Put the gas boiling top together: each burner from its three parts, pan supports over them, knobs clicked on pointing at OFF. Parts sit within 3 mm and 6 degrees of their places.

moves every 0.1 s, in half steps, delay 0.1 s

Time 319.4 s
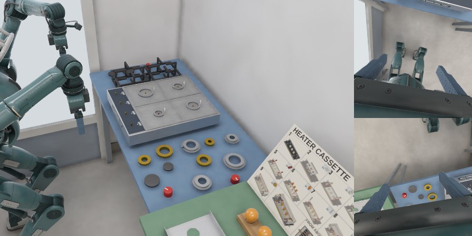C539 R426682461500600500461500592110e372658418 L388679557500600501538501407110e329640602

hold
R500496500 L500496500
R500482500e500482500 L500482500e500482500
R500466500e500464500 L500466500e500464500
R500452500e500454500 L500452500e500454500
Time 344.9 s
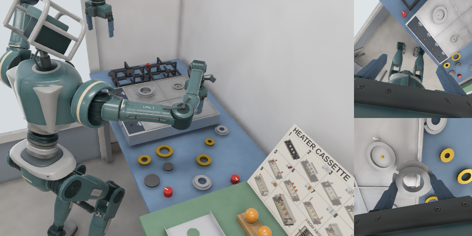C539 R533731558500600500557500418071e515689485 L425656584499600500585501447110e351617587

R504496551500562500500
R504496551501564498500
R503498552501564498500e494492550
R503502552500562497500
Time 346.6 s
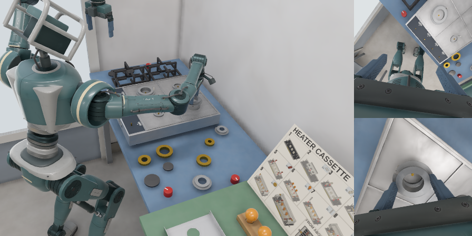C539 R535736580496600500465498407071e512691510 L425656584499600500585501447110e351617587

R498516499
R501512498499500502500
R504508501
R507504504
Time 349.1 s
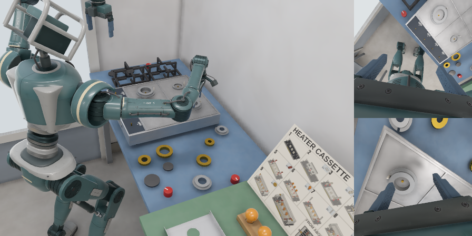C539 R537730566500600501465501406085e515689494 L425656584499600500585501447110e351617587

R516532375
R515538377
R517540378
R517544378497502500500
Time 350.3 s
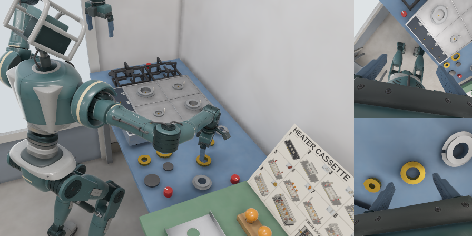C539 R545752502500600500464500407085e502680443 L425656584499600500585501447110e351617587

hold
R502524501
R502548501
R500556500
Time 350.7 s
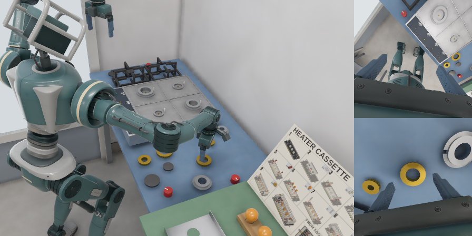C539 R546755502500600500464500407085e502680444 L425656584499600500585501447110e351617587

R501546498498500499500
R500532500
R498520499500500500471
R500510500
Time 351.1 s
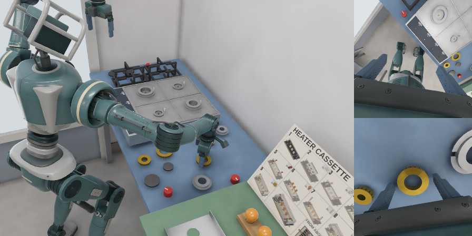C539 R546764502500600500464500407085e504682446 L425656584499600500585501447110e351617587

hold
hold
hold
R499484502
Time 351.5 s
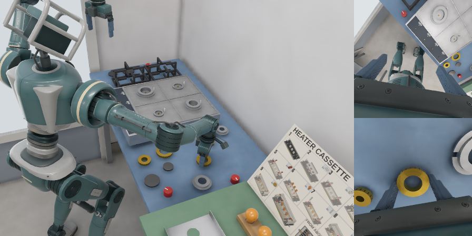C539 R546765502500600500464500407067e504682447 L425656584499600500585501447110e351617587

R499466507
R497444531
R492428556
R488428582
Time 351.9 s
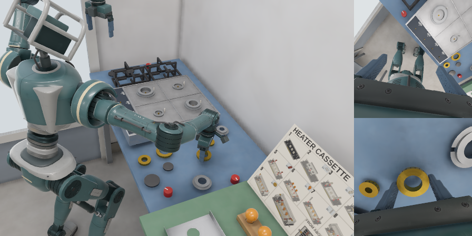C539 R545757506500600500464500407067e504682446 L425656584499600500585501447110e351617587

R488436595
R486446603
R485450605e532520577
R483456606e528514584
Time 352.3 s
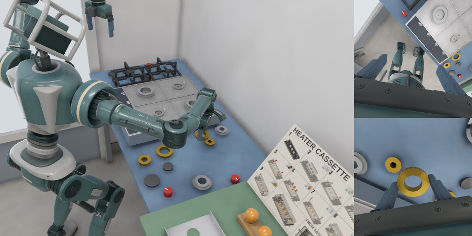C539 R542744526500600500464500407067e509687457 L425656584499600500585501447110e351617587

R486458606e525510592
R485464608
R484466609
R482470611
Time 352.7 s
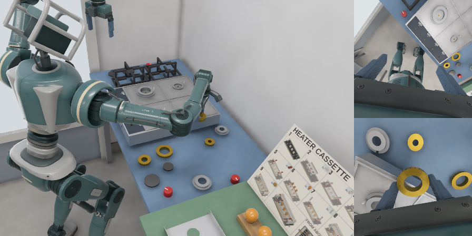C539 R539735549500600500464499407067e514689476 L425656584499600500585501447110e351617587

R482472611
R485480608
R486488601
R489502575
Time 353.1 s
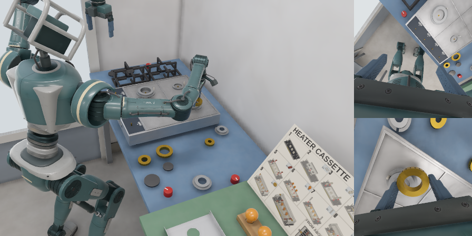C539 R536731572499600499464499407067e514689499 L425656584499600500585501447110e351617587

R494510545
R499510517
hold
hold
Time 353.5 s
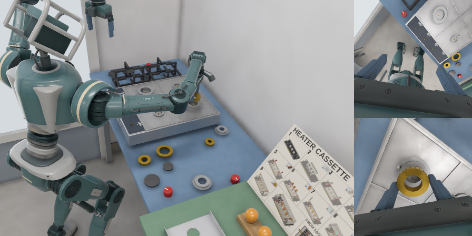C539 R535732580500600500464500407067e512690510 L425656584499600500585501447110e351617587

hold
R501508498498500493500
R503518497498500487500
R501522496498500487500
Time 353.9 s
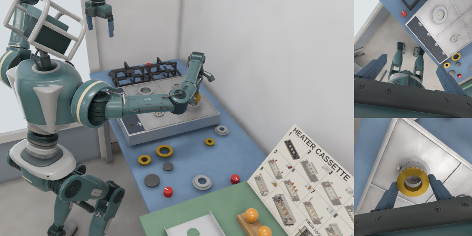C539 R535734580503600499464500407067e512690509 L425656584499600500585501447110e351617587

R501518496495500490500
R501516498
R499512502
R495506503501500498500
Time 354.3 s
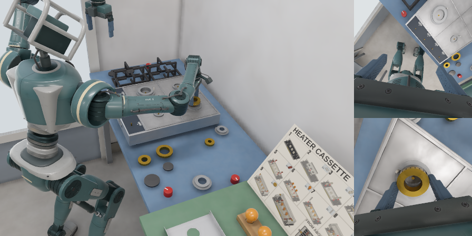C539 R535738579509600496464500407067e512691509 L425656584499600500585501447110e351617587

R492502504
R494502500503500505500
R500506500504500514500
R500508500506500515500
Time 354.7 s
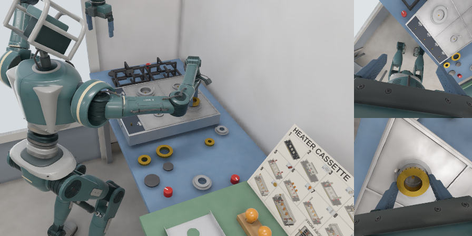C539 R534739580507600498464501407067e512692509 L425656584499600500585501447110e351617587

R503506500504500511500
hold
hold
hold
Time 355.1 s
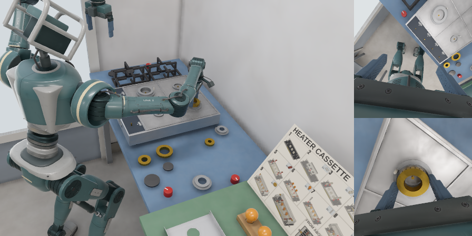C539 R534740580500600500464500407067e512693509 L425656584499600500585501447110e351617587

R501502498501500498512
R501500498
hold
hold
R500496500
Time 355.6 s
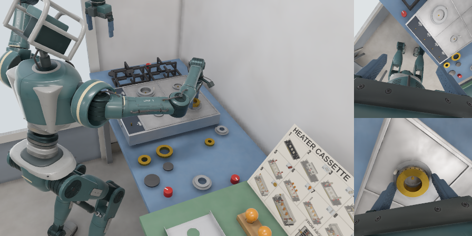C539 R535740580500600501464501407079e512693508 L425656584499600500585501447110e351617587

R500492500
R500478500
R496464492499500502515
R480452462
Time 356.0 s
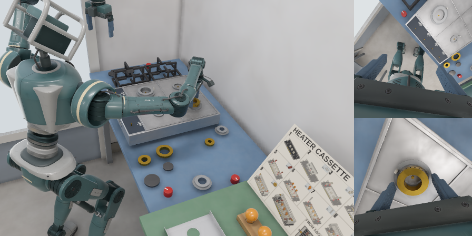C539 R535738580500600501464501407079e512692508 L425656584499600500585501447110e351617587

R463452429
R451468403
R444488390
R441504384
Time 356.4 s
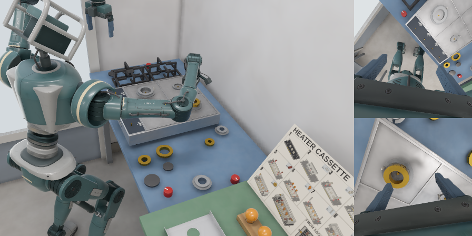C539 R528729567500600501464501407094e515690494 L425656584499600500585501447110e351617587

R441514384
R439524386
R441532387
R442540388
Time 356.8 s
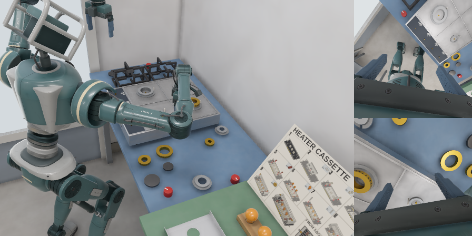C539 R516731543501600501464501407094e513688469 L425656584499600500585501447110e351617587

R444550393
R449562405
R458570420e457470433
R473562448e473484461
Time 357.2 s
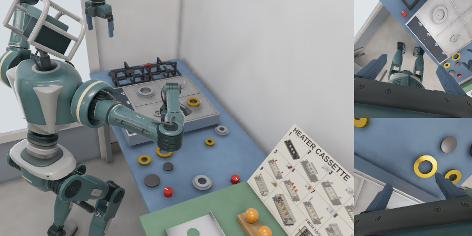C539 R505742521501600500464501407094e504681446 L425656584499600500585501447110e351617587

R487546476500498500500e490498487
R496526492
hold
hold
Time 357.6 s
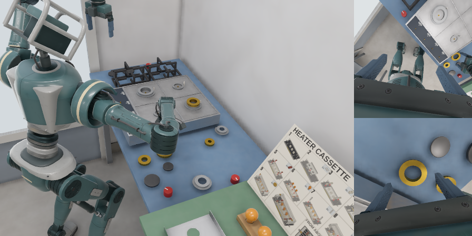C539 R501752514500600500465500406094e500679441 L425656584499600500585501447110e351617587

hold
R500526500
R500550500
R500556500
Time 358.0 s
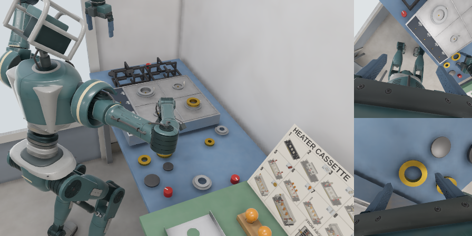C539 R501754514500600500465500406094e500679442 L425656584499600500585501447110e351617587

R501546498500502500500
R498532499
R500520500500500500472
R500510500
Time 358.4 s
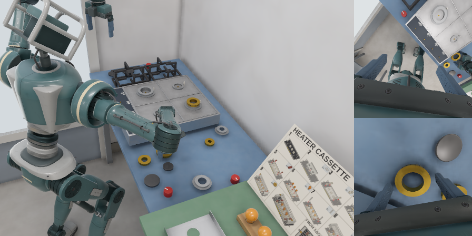C539 R501764514500600500464500407094e502681444 L425656584499600500585501447110e351617587

hold
hold
R500500500
hold
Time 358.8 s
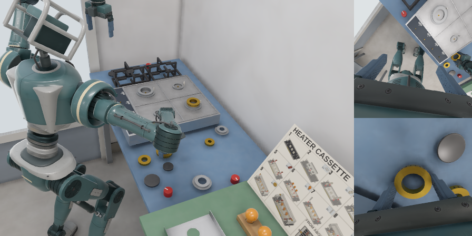C539 R501765514500600500464500407075e503681445 L425656584499600500585501447110e351617587

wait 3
R500482500
R500458500500498500500
R500422503500496500500
R498394512500494500500
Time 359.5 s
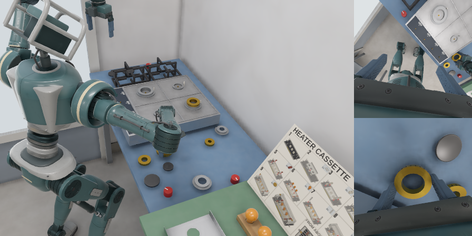C539 R501761514500600500465500406075e502681444 L425656584499600500585501447110e351617587

R488390539500492500500
R478402570500492500500
R469424599500492500500
R464444614500490500500
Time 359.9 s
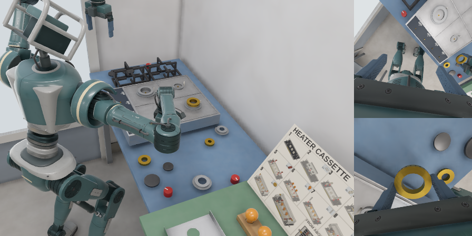C539 R498740521500600500470500405075e504681447 L425656584499600500585501447110e351617587

R461460621500490500500
R461468624502492501500e534526649
R461474624502492501500e518516646
R461480624500492500500e502512646
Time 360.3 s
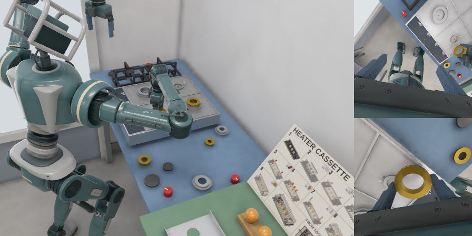C539 R491731546500600500476500403075e514689476 L425656584499600500585501447110e351617587

R460486625501492498500e489508640
R457492626501492498500e480486629
R460496625503490500500e469474623
R461500624503490500500
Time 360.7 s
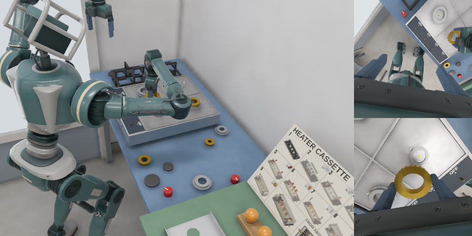C539 R482728572500600499482499402075e513690506 L425656584499600500585501447110e351617587

R463508621503492500500
R464516611501494498500
R474520580501494498500
R486522548
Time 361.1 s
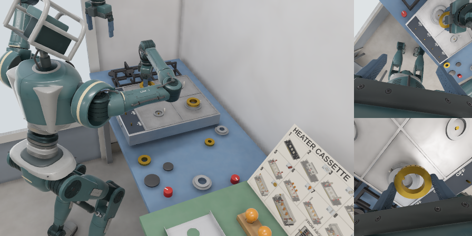C539 R474729597500600499488499401075e503688530 L425656584499600500585501447110e351617587

R496514520502498501500
hold
hold
hold
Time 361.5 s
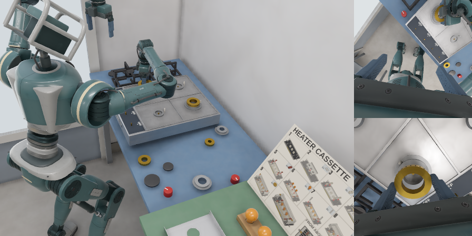C539 R472732604500600499490499401075e499689535 L425656584499600500585501447110e351617587

R504510498501500496500
R505520497501500490500
R504524498499500489500
R503518500499500492500
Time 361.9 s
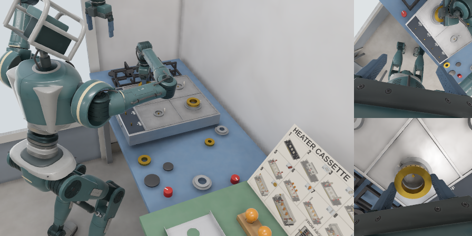C539 R473735603505600500490500401075e499689535 L425656584499600500585501447110e351617587

R500514500500500494500
R498512499
R494508500
R492504501
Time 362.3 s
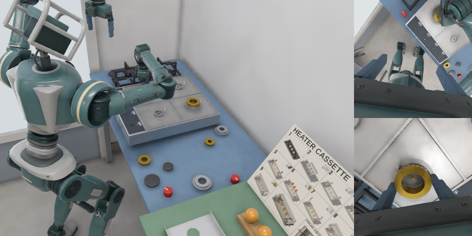C539 R473738603508600499490500401075e498691535 L425656584499600500585501447110e351617587

R493502502500500506500
R497504500501500511500
R503506500502500513500
R504506498501500508500
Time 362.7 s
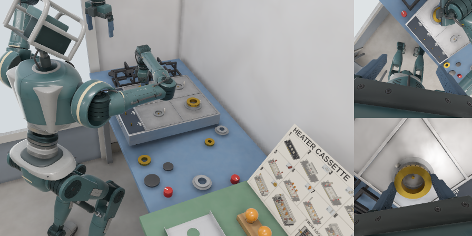C539 R472740604503600500490500401075e498692535 L425656584499600500585501447110e351617587

hold
hold
hold
R502502501502500501514
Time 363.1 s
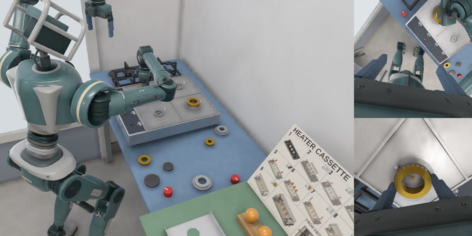C539 R472740604500600500490500401075e499693534 L425656584499600500585501447110e351617587

hold
R500500500500500500500
hold
R500496500
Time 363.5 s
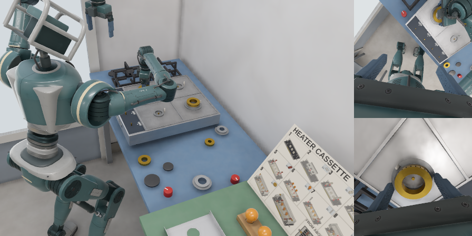C539 R472740604500600500489500401089e499693534 L425656584499600500585501447110e351617587

R501492498
R503478497500498500500
R506466490500496500491
R522460456500490500500
